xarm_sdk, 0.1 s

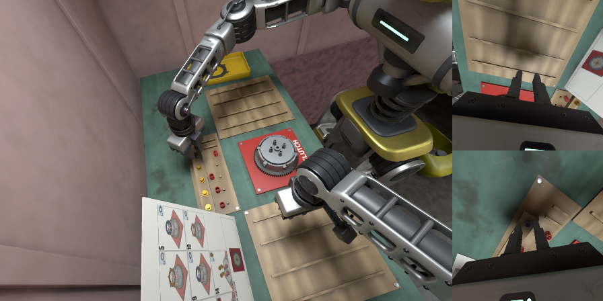R 559 -76 45, -1 0 -100, -71 -70 0, 24. L 350 203 92, 0 0 -100, 100 0 0, 23. Base. Camera 505 312 599, -7 -54 -84, -96 26 -9
right.set_servo_cartesian([558.7, -76.5, 45.1, 179.7, 0.5, -45.2])
right.set_gripper_position(187)
left.set_servo_cartesian([349.8, 203.3, 91.9, -179.8, 0.2, 90.1])
left.set_gripper_position(179)
base.move(0.0, 0.0, 0.0)

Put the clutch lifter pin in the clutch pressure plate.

right.set_servo_cartesian([558.7, -76.5, 40.1, 179.7, 0.5, -45.2])
base.move(-0.2, 0.0, 0.0)
